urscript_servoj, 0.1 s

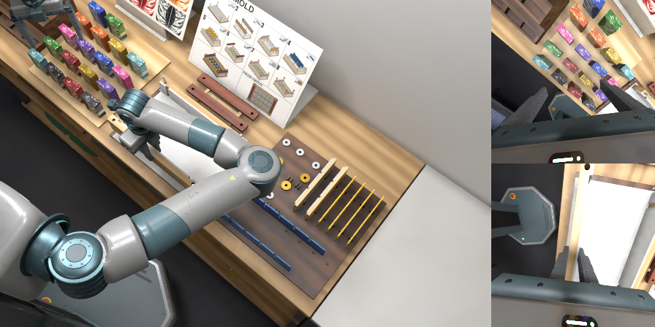R joints 78 32 -85 128 -99 95 17, 451 -103 114, 0 0 -100, 98 -21 0, 22. L joints 91 51 -82 103 -87 98 -87, 599 307 222, 0 0 -100, 64 -76 0, 128. Torso joints 760. Camera 45 -619 1379, 36 19 -91, 47 -88 0
servoj([1.3622, 0.5630, -1.4836, 2.2338, -1.7318, 1.6594, 0.2941]) # right
rq_move(212) # right
servoj([1.5884, 0.8877, -1.4363, 1.7987, -1.5237, 1.7102, -1.5257]) # left
rq_move(0) # left
set_torso([0.760])

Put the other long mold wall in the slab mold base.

servoj([1.3078, 0.5640, -1.5196, 2.2163, -1.8102, 1.6322, 0.2767]) # right
rq_move(255) # right
